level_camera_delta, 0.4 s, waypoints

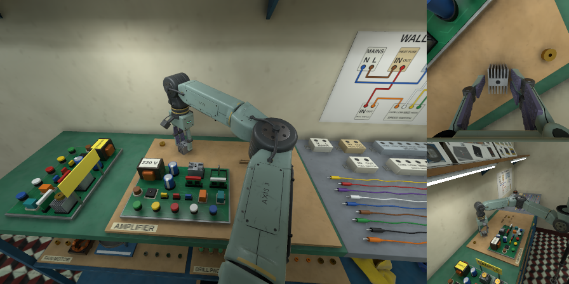R -119 452 570, 0 100 0, -73 0 68, 51. Base. Head 4 38. Camera 504, 0 62 79, 100 0 0

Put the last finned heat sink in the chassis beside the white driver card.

R500503500500500500472 B500500500
